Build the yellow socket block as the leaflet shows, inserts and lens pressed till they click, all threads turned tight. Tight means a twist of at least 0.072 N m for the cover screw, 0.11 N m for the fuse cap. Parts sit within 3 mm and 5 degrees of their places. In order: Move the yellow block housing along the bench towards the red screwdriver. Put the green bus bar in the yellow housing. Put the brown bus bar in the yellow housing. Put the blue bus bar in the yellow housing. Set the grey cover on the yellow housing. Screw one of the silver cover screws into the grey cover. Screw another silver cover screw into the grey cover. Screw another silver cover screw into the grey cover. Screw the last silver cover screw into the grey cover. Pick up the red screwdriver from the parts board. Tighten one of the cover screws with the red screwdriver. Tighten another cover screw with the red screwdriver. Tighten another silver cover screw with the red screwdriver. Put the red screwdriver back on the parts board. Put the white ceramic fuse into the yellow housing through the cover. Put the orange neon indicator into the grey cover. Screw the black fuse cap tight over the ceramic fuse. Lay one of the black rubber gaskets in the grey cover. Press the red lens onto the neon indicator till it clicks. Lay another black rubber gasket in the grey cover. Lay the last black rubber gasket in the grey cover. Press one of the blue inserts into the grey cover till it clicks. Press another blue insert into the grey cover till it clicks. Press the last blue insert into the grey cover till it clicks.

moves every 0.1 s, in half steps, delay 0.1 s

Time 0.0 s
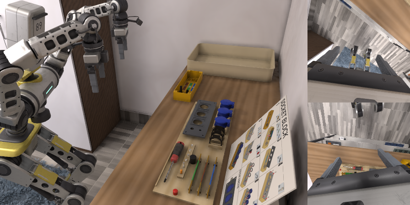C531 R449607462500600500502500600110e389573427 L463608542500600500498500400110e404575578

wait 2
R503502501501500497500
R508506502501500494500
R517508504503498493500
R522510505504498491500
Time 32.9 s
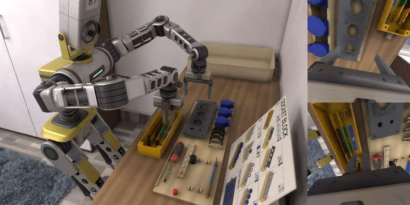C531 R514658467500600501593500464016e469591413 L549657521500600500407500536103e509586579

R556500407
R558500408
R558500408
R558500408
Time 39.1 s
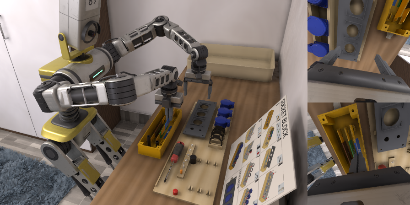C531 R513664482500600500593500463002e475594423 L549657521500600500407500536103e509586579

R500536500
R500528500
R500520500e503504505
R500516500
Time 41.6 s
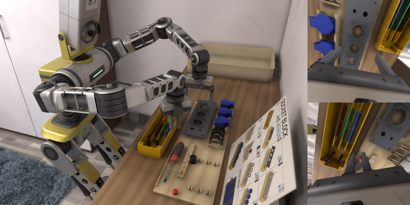C531 R519660459500600500592500538018e469595410 L547656500500600500407500536103e513585565

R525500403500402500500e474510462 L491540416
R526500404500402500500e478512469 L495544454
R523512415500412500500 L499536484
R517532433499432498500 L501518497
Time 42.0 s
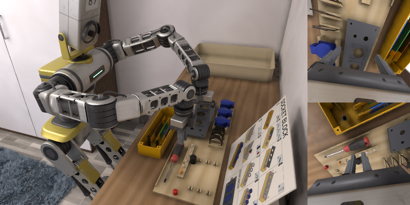C531 R524660438500600501544499590018e463598402 L545665485500600500407500536103e515590548

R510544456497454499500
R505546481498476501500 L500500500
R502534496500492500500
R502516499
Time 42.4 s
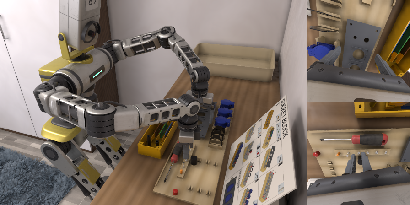C531 R526669430499600500516500599018e462604399 L545666485500600500407500536103e516591548

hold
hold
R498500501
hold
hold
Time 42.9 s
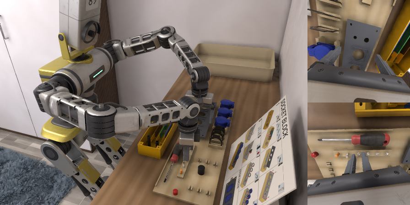C531 R526670430500600500516500599018e462605399 L545667485500600500407500536103e516591548

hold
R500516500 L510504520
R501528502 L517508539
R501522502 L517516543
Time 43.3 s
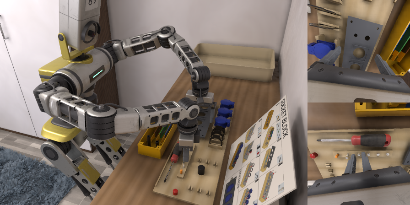C531 R526672430500600500516500599018e462606399 L547667488500600500407500536103e516591549

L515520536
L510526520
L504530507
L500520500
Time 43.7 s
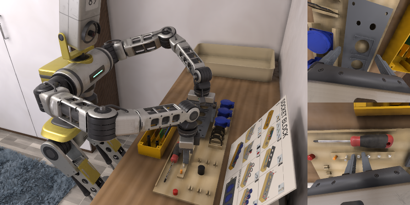C531 R526674430500600500516500599018e462607399 L549672494500600500407500536103e516593554

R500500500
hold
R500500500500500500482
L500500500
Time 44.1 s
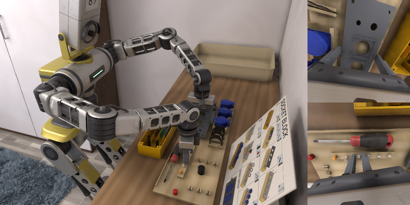C531 R526674430500600500516500599017e462607399 L549674494500600500407500536103e517595554

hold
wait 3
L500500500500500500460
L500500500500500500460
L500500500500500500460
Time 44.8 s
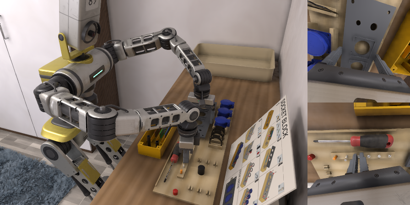C531 R526674430500600500516500599008e462607399 L549674494500600500407500536095e517595554

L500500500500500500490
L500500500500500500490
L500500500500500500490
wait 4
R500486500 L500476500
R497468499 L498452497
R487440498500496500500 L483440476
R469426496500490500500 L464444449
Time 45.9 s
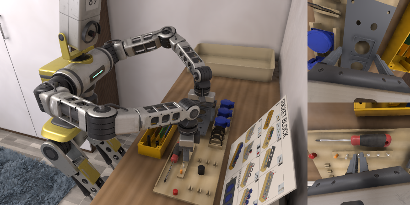C531 R526671430500600500516500599008e462605399 L549669494500600500407500536095e516592555

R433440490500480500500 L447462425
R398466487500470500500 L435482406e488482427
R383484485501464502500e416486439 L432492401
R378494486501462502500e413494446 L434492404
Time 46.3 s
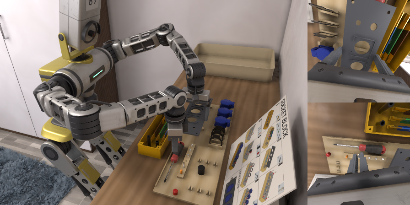C531 R513658429501600500502500600008e451599390 L538660478500600500407500536095e514587544

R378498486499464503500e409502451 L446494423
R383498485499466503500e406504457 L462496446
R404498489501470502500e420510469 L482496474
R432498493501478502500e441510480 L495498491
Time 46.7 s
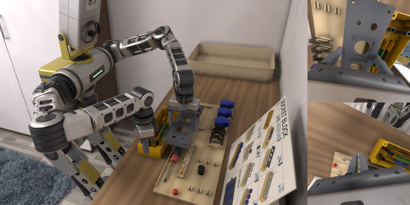C531 R486657425501600500475500597008e431599379 L526659461500600500407500536095e510586530

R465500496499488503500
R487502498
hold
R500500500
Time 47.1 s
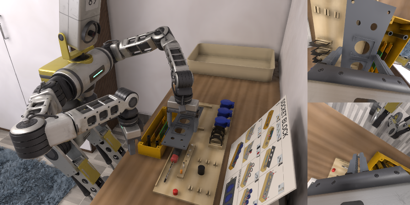C531 R477657424500600500465500593008e423600377 L526659460500600500407500536095e510587529

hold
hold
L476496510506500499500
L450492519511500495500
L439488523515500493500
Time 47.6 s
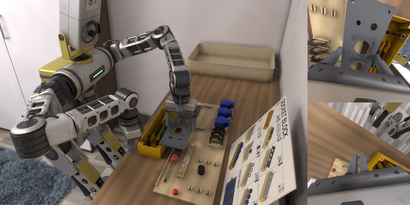C531 R477657424500600500465500594008e423600377 L522659462501600502407500536095e510586529

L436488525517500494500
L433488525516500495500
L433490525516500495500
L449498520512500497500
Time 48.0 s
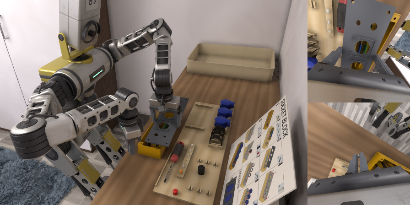C531 R477657424500600500465500594008e423600377 L508656467506599514407501536095e506578528

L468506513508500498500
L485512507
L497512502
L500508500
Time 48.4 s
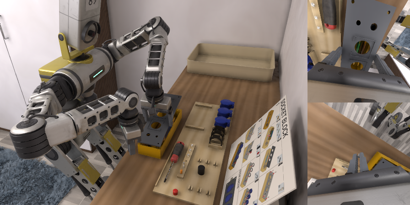C531 R477657424500600500465500594008e423600377 L502658470508598519407501536095e504576526

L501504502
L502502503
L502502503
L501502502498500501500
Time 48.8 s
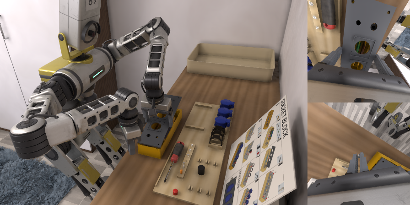C531 R477657424500600500465500594008e423600377 L502659470508598519407500536095e504576526

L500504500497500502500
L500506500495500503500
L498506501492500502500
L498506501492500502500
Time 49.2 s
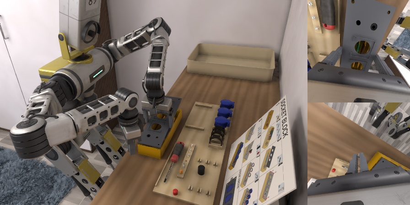C531 R477657424500600500465500594008e423600377 L502660470506599515407500536095e505577527

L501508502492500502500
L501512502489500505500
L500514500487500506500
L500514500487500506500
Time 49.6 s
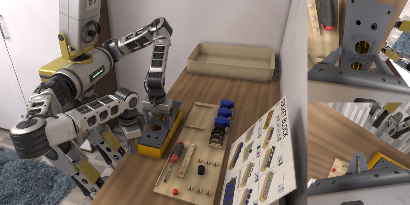C531 R477657424500600500465500594008e423600377 L502662471503600507407500536095e507578531

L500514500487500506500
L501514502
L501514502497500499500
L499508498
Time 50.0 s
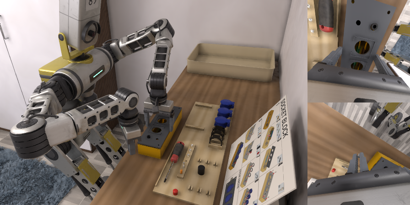C531 R477657424500600500465500594008e423600377 L502666471500600500407500536095e510580536

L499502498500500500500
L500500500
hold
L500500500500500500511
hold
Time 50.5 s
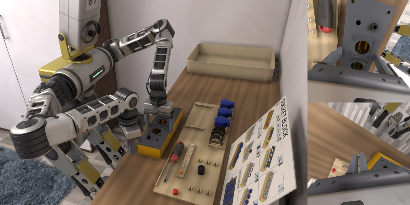C531 R477657424500600500465500594008e423600377 L502666470500600500407500536095e510581536

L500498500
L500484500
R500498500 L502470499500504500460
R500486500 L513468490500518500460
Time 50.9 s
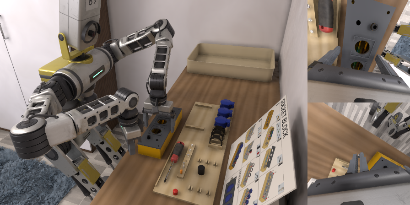C531 R477657424500600500465500594008e423600377 L502665471500600500407500536106e509580536

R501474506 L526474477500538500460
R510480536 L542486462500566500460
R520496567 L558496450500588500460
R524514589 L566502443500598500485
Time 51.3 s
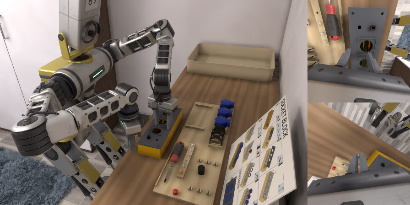C531 R478653428500600500465500594008e426598378 L508659466500600500421500562033e510582534

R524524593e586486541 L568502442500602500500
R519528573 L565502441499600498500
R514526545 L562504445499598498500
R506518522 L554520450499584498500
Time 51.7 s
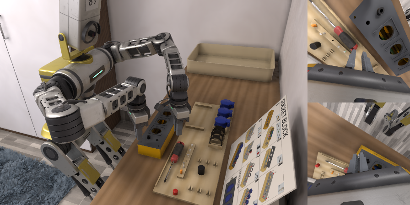C531 R483657446500600499465501594008e444596386 L522660453499600500484500599018e510593523

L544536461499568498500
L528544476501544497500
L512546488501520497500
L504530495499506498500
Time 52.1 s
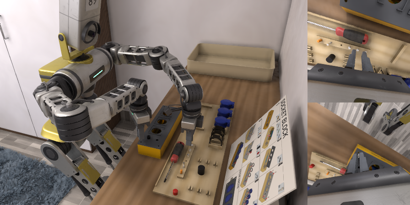C531 R484660449500600500465500594008e447597387 L531666445499600501534500594018e505604511

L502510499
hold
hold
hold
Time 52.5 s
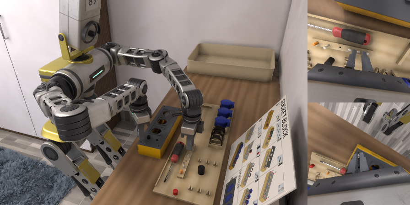C531 R484660449500600500465500594008e447597387 L532670444500600500537500593018e505606511

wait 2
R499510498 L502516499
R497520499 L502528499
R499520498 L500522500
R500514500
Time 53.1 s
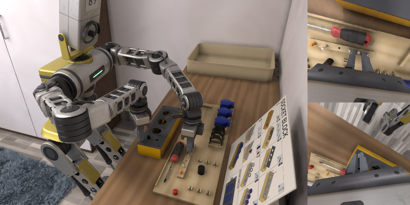C531 R483662448500600500465500594008e447598387 L532673444500600500536500593018e505608510

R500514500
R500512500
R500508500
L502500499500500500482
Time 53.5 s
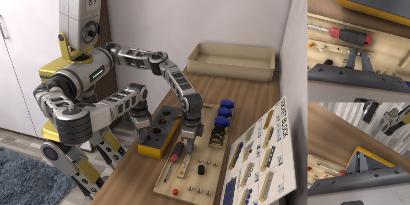C531 R484664448500600500465500594008e447599387 L532674444500600500536500593018e505608510

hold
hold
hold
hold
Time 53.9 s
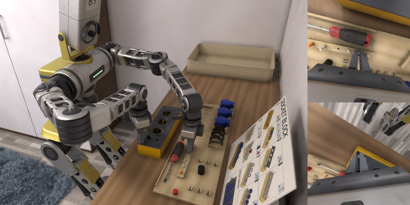C531 R484664448500600500465500594008e447599387 L532674444500600500536500593008e505608510

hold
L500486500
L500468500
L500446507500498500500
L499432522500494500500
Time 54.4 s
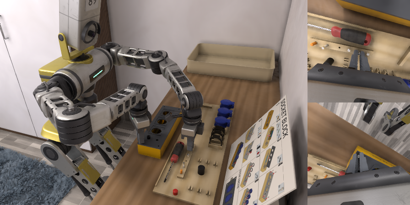C531 R484664448500600500465500594008e447599387 L532671444500600500536500593008e505606510

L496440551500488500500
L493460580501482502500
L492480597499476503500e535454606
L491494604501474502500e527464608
